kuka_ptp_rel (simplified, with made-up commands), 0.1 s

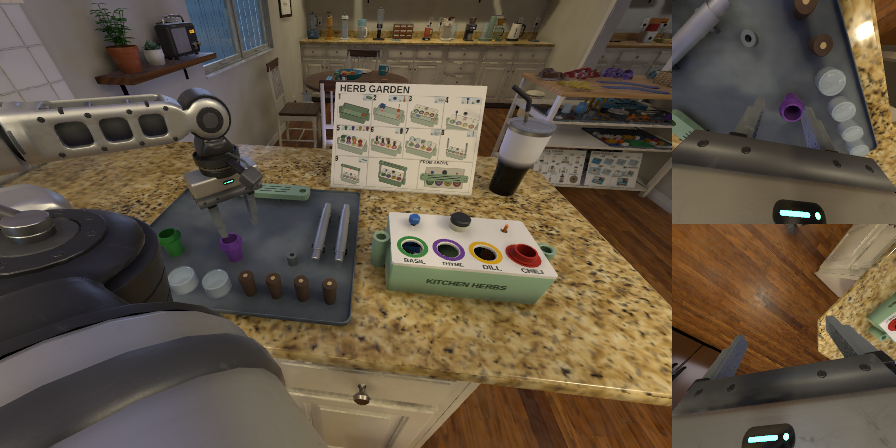R joints 152 56 -126 97 -57 105 -146, 380 -320 340, 0 0 -100, 0 100 0, 110. L joints 78 115 -80 123 94 -86 93, 235 478 107, 0 0 -100, -100 9 0, 52. Torso joints 470. Base. Head 46 40. Camera 99 61 438, 53 55 -64, 72 -69 0

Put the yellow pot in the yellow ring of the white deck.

R: PTP_REL {A1 0.01, A2 -0.06, A3 0.02, A4 -0.12, A5 0.04, A6 0.06, A7 -0.05}
L: PTP_REL {A1 -0.16, A2 2.75, A3 -0.82, A4 -2.11, A5 0.30, A6 0.74, A7 -4.90}
